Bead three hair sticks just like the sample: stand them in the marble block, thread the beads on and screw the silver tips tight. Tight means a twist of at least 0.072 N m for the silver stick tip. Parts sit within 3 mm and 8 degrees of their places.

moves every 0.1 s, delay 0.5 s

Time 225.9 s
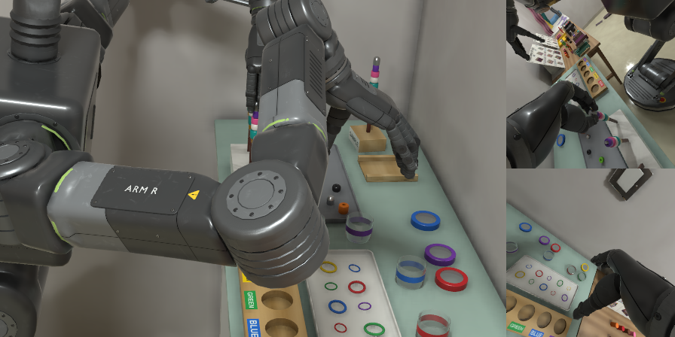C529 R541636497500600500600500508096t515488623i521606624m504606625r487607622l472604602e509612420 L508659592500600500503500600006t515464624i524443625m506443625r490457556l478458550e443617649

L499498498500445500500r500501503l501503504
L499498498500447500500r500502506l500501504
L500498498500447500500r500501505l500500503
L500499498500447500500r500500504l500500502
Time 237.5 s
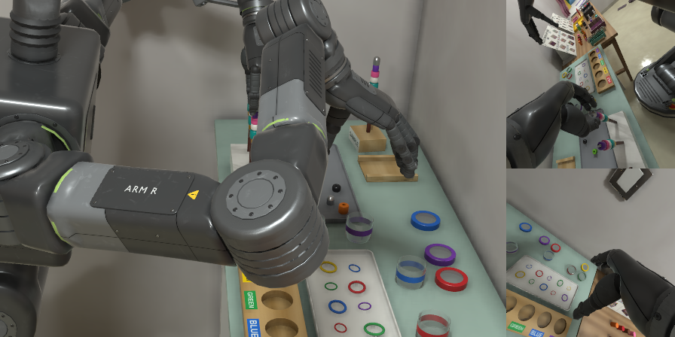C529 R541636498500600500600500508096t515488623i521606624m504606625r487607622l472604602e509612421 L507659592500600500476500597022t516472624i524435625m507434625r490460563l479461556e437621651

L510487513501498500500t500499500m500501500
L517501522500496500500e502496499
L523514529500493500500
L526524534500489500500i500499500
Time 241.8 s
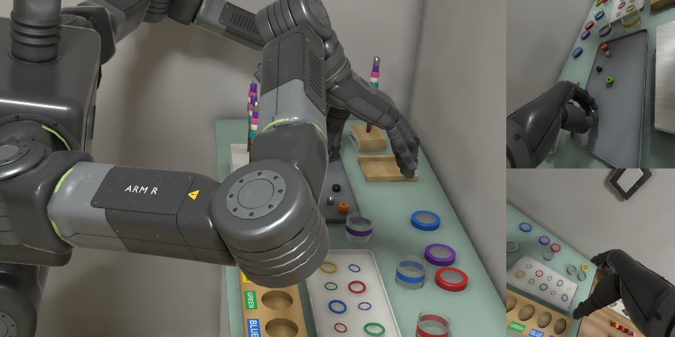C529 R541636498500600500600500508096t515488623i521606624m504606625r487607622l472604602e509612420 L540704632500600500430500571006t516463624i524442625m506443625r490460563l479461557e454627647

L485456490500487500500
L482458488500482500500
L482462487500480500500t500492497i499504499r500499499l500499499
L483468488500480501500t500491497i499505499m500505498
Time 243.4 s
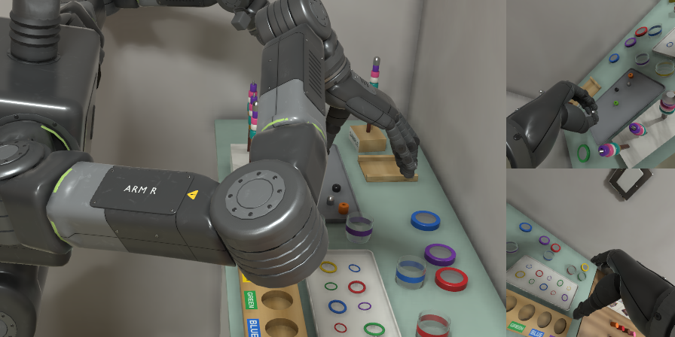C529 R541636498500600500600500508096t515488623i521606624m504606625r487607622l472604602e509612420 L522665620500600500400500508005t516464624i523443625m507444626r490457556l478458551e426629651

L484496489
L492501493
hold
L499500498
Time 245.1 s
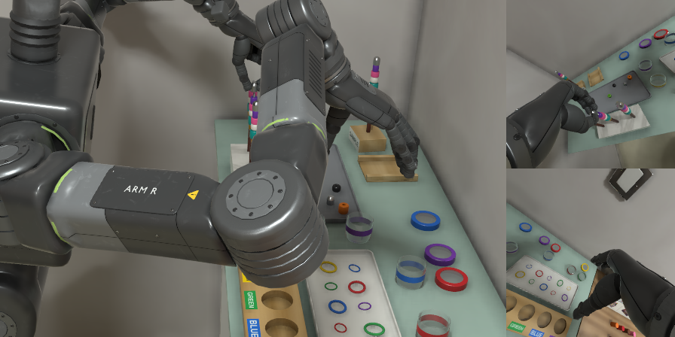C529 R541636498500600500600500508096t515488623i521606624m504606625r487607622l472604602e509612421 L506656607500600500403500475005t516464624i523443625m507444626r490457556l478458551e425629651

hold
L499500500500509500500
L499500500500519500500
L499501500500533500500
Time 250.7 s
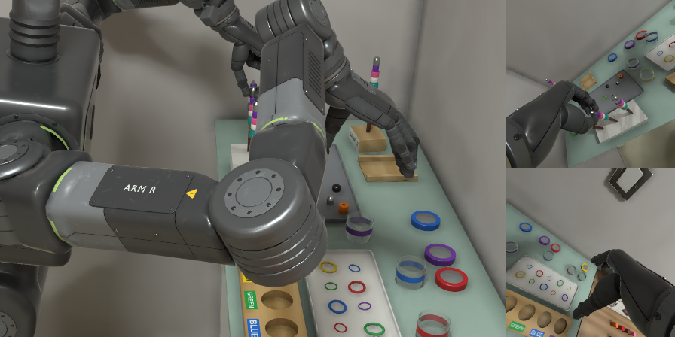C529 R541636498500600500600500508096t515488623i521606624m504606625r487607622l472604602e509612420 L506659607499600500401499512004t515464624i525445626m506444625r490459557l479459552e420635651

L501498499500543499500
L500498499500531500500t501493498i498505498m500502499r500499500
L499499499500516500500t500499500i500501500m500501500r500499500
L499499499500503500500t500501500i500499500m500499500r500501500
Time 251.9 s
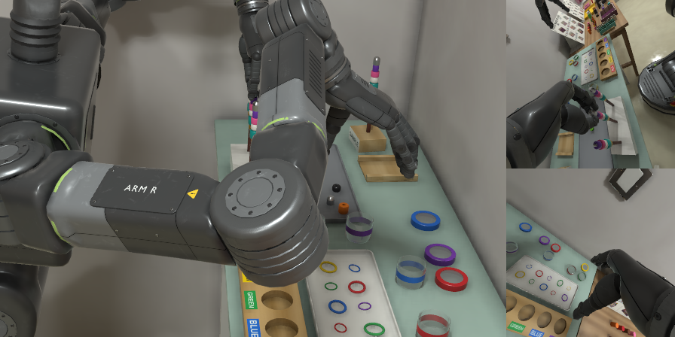C529 R541636498500600500600500508096t515488623i521606624m504606625r487607622l472604602e509612420 L506659607499600500456499590010t514467625i525443626m506442625r490458556l478458551e429627651

L500499498500444500500r500500504l500500502
L500499498500444500500l500500502
Re501500500 L500499498500444500500r500500502e544459499
L500499499500443500500
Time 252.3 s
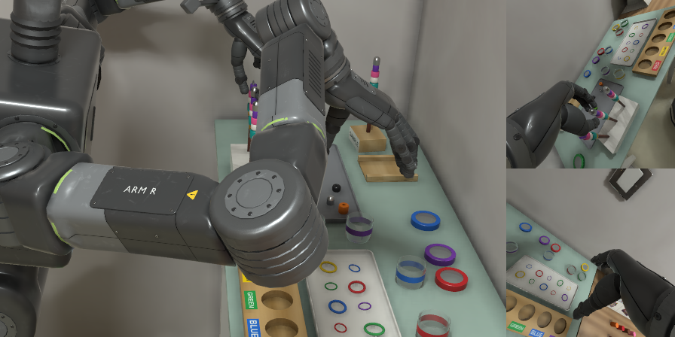C529 R541636498500600500600500508096t515488623i521606624m504606625r487607622l472604602e509612420 L506659607499600500404499527019t514470625i524436625m506436625r490460561l479460556e419635651

L500497499501444500500l500501501e557448486
L500500499501444501500
L500498499501443501500e554460477
L500499499500447502500t501494500i500503500m500504500e545464475
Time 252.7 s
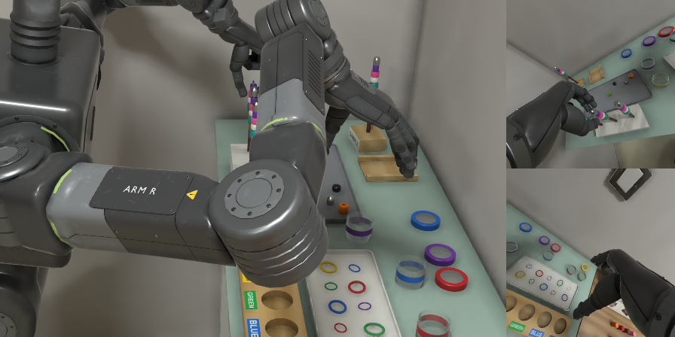C529 R541636498500600500600500508096t515488623i521606624m504606625r487607622l472604602e509612420 L506659606500600499412499453019t514471625i524436625m506436625r490460565l479460559e430625651

L499498499500457502500i500504500
L499498499501470501500t500494500i500504500m500504500e519479485
L498499499500484501500t500495500i500504500m500505500
Lt500495500i500504500
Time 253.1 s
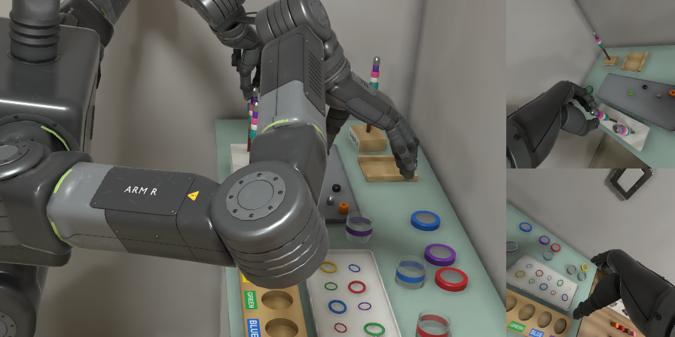C529 R541636498500600500600500508096t515488623i521606624m504606625r487607622l472604602e509613421 L506658606501600499468500405019t514471625i524436625m506436625r490460566l478461560e451608646

Lt500498499i500501500m501500500
Lt501494498i499502499m500501499r500499499l501500499
Lt501489496i499503498m500503498r500500497l501500497
L499499499501501500500t501488496i499505498m499505497
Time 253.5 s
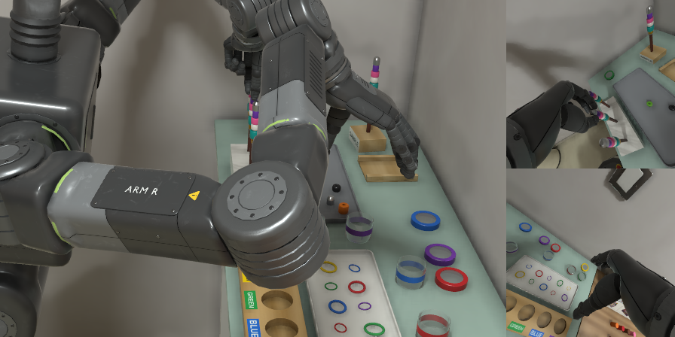C529 R541636497500600500600500508096t515488623i521606624m504606625r487607622l472604602e509612421 L506658606500600500512500401009t515464625i524440625m506441625r490460566l478461560e460600640

L499499499501509500500r500500497l501500497
L499498499500520500500i499506499m500505498r500500497l501500497
L499498500499534499500i499506498r500500497
L499499500499547499500r500500497l500500498e463522520
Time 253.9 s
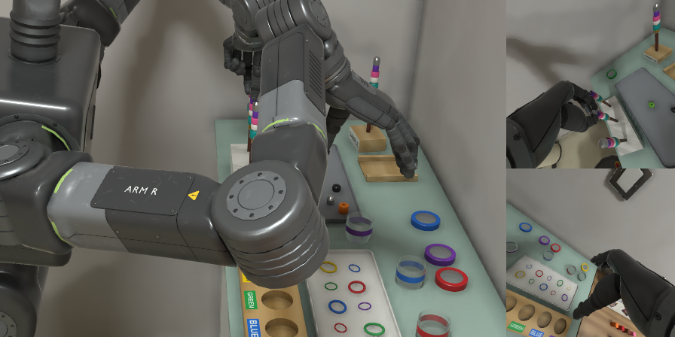C529 R541636498500600500600500508096t515488623i521606624m504606625r487607622l472604602e509612421 L506658606500600499513499401007t515463624i524441625m506442625r490460565l479461559e460600640

L498499500500554499500r499500497l500500498
L498498500500556500500
L499499500500556500500r500499498l500499498
L499499500500556499500
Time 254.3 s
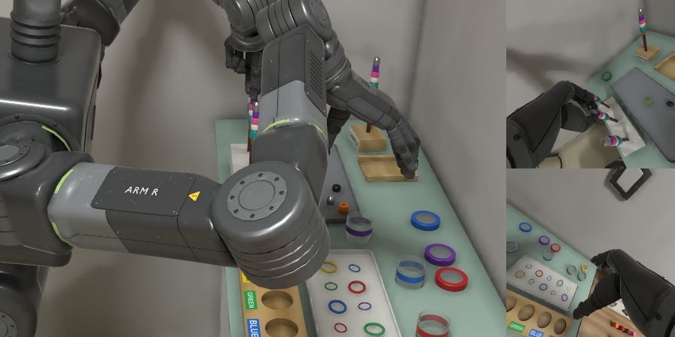C529 R541636497500600500600500508096t515488623i521606624m504606625r487607622l472604602e509612421 L506658606500600499489499401005t515462624i524441625m506442625r491460561l480461555e455602642

L499498500500557499500
L499498500500557499500r499499499l500499499
L500498500500557499500
L500499499499557499500
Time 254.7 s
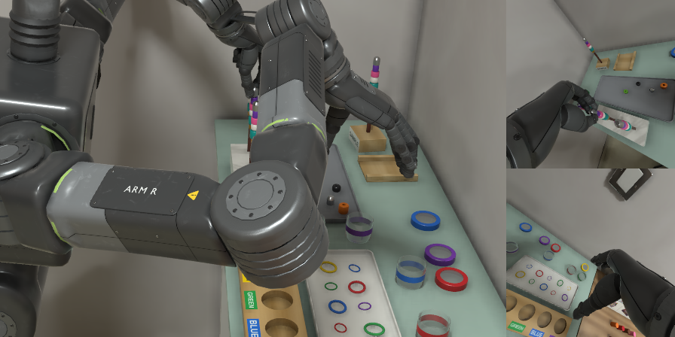C529 R541636498500600500600500508096t515488623i521606624m504606625r487607622l472604602e509612421 L506658607499600499424498435005t515462624i524441625m506443625r490460558l479461553e436618650

L500499499499556500500r500498499l500499499e498505499
L500498499499557500500
L501498499499557499500
L501499499499556499500
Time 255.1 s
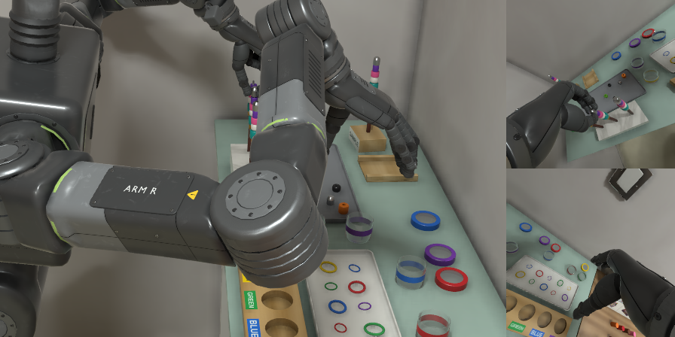C529 R541636498500600500600500508096t515488623i521606624m504606625r487607622l472604602e509612421 L506658607499600501400499506005t515462624i524441625m506443625r490459557l478459551e421634651

L500498499500548499500
L500498499500538500500t500491497i499505499m500504499
L499498499500523500500t500496499i499502500m500502500
Lt500501500i500500499m500499500
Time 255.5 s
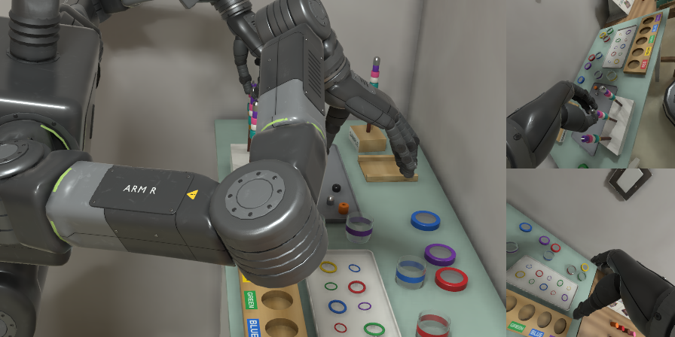C529 R541636498500600500600500508096t515488623i521606624m504606625r487607622l472604602e509612420 L506659607499600500432499573005t515462624i524441625m506443625r490457556l478458550e423632651

L498499499500495500500t500501500i500499499
L499499499500481500500t500501500i500498500m500498500
L499499499501465500500t500502500i500498501m500497500
L499498499501453500500t500505500i500496500m500495500
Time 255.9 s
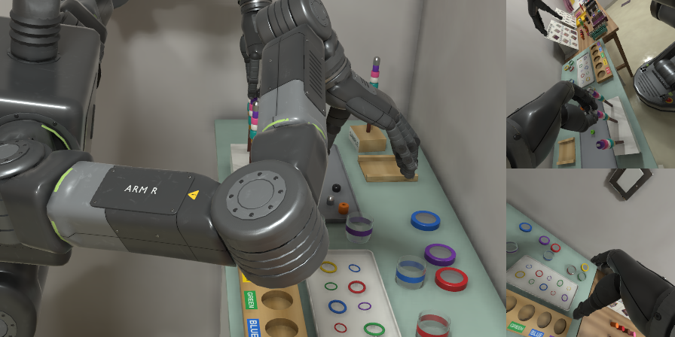C529 R541636498500600500600500508096t515488623i521606624m504606625r487607622l472604602e509612420 L507658607500600500476500597005t515462624i524441625m506442625r490457556l478458550e431625651

L498498499500445500500t500505500r500501502l500501503
L498499499500443499500t500504500i500499500r500502506l501503504
L499499499500442500500r500501504l501502506e487514498
L500498498500442500500l500501503
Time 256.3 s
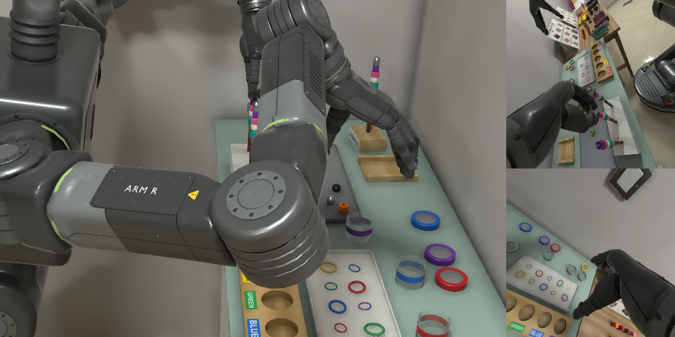C529 R541636498500600500600500508096t515488623i521606624m504606625r487607622l472604602e509612420 L507659607499600500458500591010t515465625i524438625m506440625r490457556l478458550e428627651

L500498498500442500500r500502503l500500502
L500499498500442500500r500502504l500500502
L500499498500443500500
L500499499501443500500r500500502l501500502
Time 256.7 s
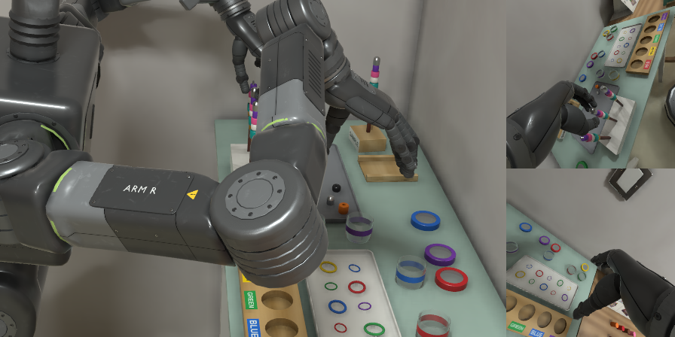C529 R541636498500600500600500508096t515488623i521606624m504606625r487607622l472604602e509612420 L506659607499600500412499547018t515470625i524436625m506436625r490459560l478461554e420634651

L500499499501443501500l501500502e558452490
L500500498501443501500r500499501
L500499499501442501500r500499501e557456479
L500499498501443502500t500498500i500502500m500502500e550458476
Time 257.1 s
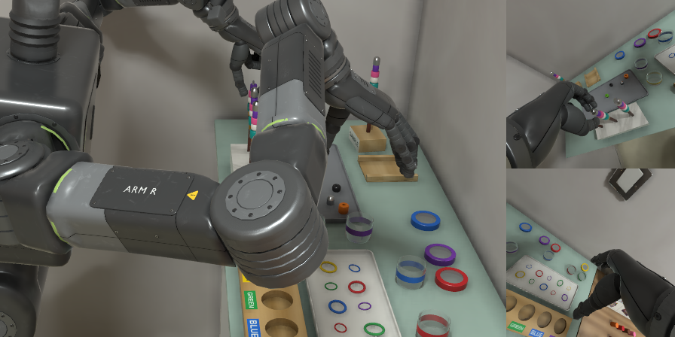C529 R541636498500600500600500508096t515488623i521606624m504606625r487607622l472604602e509612421 L506658607500600499407499462019t515470625i524437625m506436625r490461564l478461558e427628651

L500498499501451502500t500494500i500505500m500505500e537462476
L499498499501462501500i500505500e524472481
L498499499500478500500t500495500i500505500m500505500
L498499499500490500500t500495500i500506500m500505500
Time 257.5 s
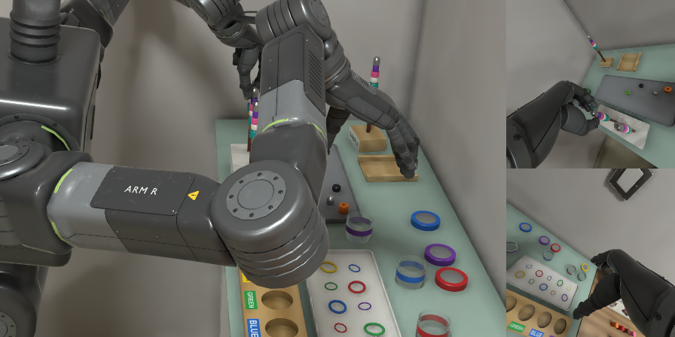C529 R541636498500600500600500508096t515488623i521606624m504606625r487607622l472604602e509612421 L506659607501600499460499408019t515470625i524437625m506436625r490460566l479461560e449611647

L499499500t500498500i499501500m500501500
Lt501493498i499502499m500501499r500500499l500500499
Lt501489496i498503498m500503498r500500497l500500498
Lt501487495i499506497m500505497l501500497
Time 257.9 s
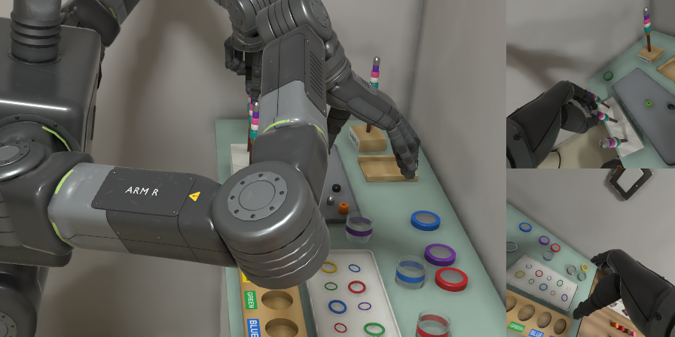C529 R541636497500600500600500508096t515488623i521606624m504606625r487607622l472604602e509612421 L507658606501600500512500401009t515465625i524441626m506441626r490460566l479461560e460600640

Lt501489496m500506497r500500497
L499499499500501500500r500500497l501499497
L499498499500509500500r500500497
L499498499500519500500m499505498r500500497l500500498
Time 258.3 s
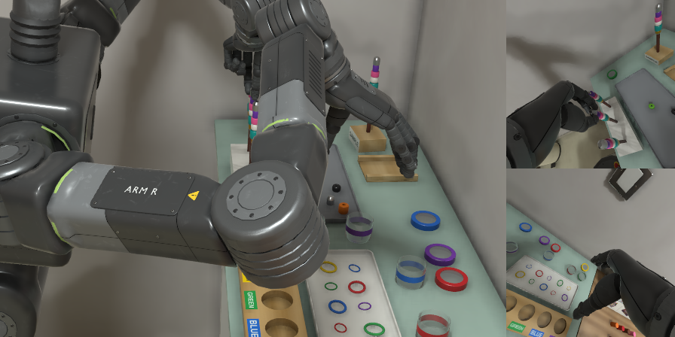C529 R541636498500600500600500508096t515488623i521606624m504606625r487607622l472604602e509612421 L507658607501600500515500401007t515464625i524442626m506441626r490460565l479461559e460600639

L498498499500534500500r500500497l500500498e477510513
L498499500500547500500
L498499500500555500500r500499498l500499498
L499499500500556499500
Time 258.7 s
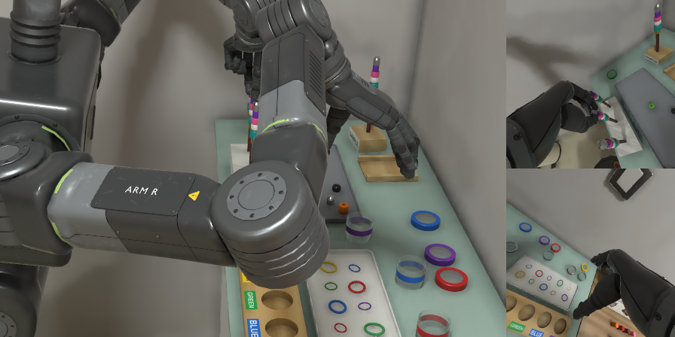C529 R541636497500600500600500508096t515488623i521606624m504606625r487607622l472604602e509612421 L507659607500600500511500401006t515463624i524442625m507442625r490460561l479460555e460600640

L499499500500557499500
L499499500500556499500t499490497r499499499l500499499
L499499500500557500500
L499498500500556500500
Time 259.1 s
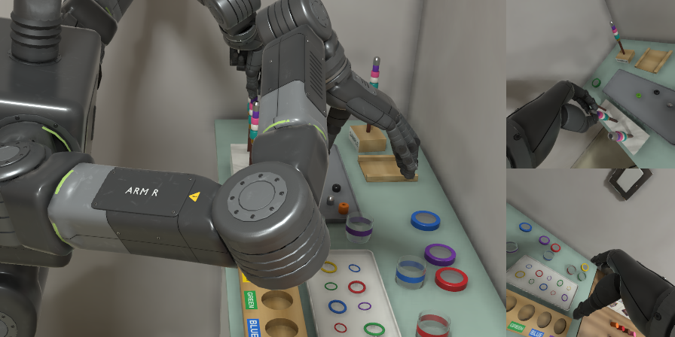C529 R541636497500600500600500508096t515488623i521606624m504606625r487607622l472604602e509613421 L506658607499600499455499410005t516463624i524443625m506443625r491460558l479460553e447608647

L499498500500556499500r500499499
L500499500499556499500
L500499500499557500500
L501498499499557500500
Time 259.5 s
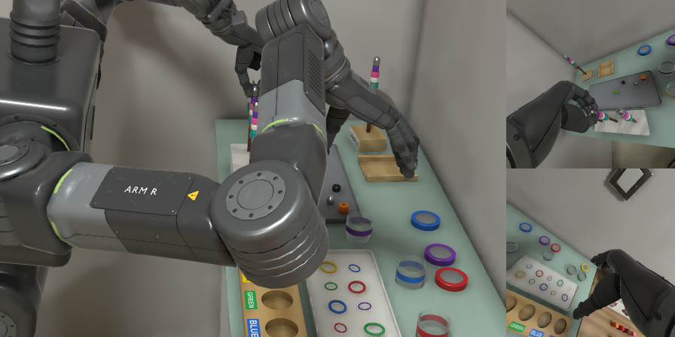C529 R541636498500600500600500508096t515488623i521606624m504606625r487607622l472604602e509613421 L506659607499600500406499467005t516462624i524443625m506443625r490459557l478459551e427628651

L501498499499557500500
L501499499499556500500
L500499499499548500500
L500498498499538500500t498492497i499504499m500503498r500499500
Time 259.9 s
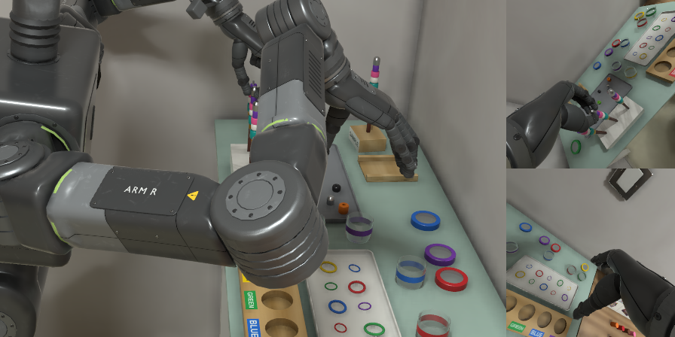C529 R541636498500600500600500508096t515488623i521606624m504606625r487607622l472604602e509613421 L506659607499600501409499541005t516462624i524443625m506443625r490458556l478458551e420635651

L500498498500523499500t499497499i499502500m500501500
L499498499500510499500t500501500i500499500m500499500r500501500
L498499499500495500500t500501500m500499500r500501500
L498499499500481500500t500502500i500498500m500498500
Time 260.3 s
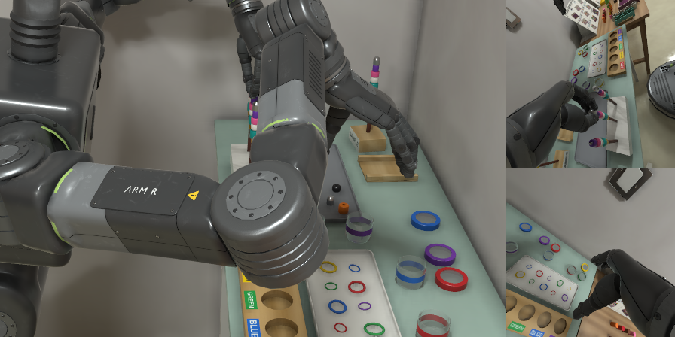C529 R541636498500600500600500508096t515488623i521606624m504606625r487607622l472604602e509613421 L507659607499600500459500591005t516462624i524443625m506443625r490458556l478458551e428627651

L499499499501465500500t500502500i500498500m500498500
L499498500501453500500t500505500i500496500m500495500
L498498499500446500500i500496500r500502503l500501504e472525498
Re499497500 L498499498500443500500i500498500m500498500r500501506l500501503
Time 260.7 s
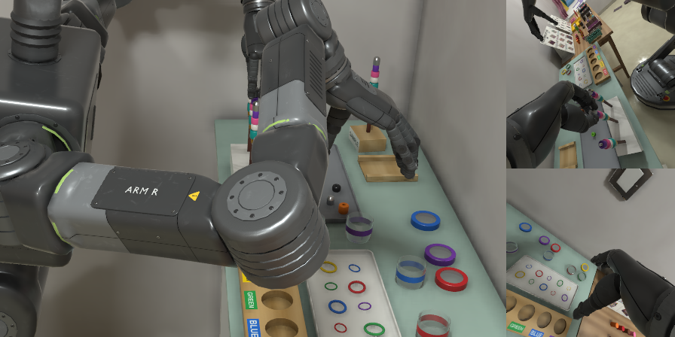C529 R541636497500600500600500508096t515488623i521606624m504606625r487607622l472604602e509613421 L507658607500600500476500597008t516464624i524441625m506441625r490458556l478458551e432625651

L499499498500442500500t499502500r500501505l500502506e488513498
L499498498500442499500
L499499498500443499500m501500500r500500502l501501504
L500498498500443500500i499500500r500500502
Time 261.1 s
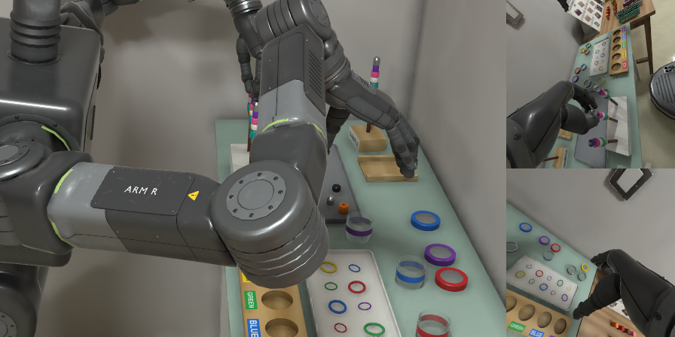C529 R541636498500600500600500508096t515488623i521606624m504606625r487607622l472604602e509613421 L506659607499600501428499569016t516468624i524437625m506437625r490459557l478459552e422632651

L501498498500443500500r500500502
L500499498500442501500r500500502e552455496
L500499498500442501500r500500502
L500499499501442501500e560450483
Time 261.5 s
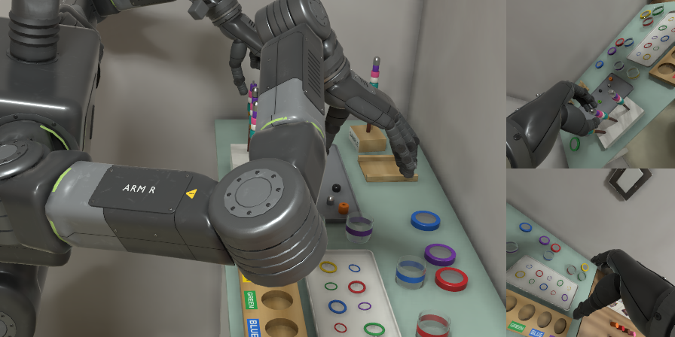C529 R541636498500600500600500508096t515488623i521606624m504606625r487607622l472604602e509612420 L506659607500600500400500498018t515470624i524437625m506437625r490460563l478461558e421634651

L500500499501442501500
L500499499501443501500t500498500i500501500m500501500e550458474
L499499498501451502500t500495500i500505500m500504500
L499498498501462501500t500495500e525472480
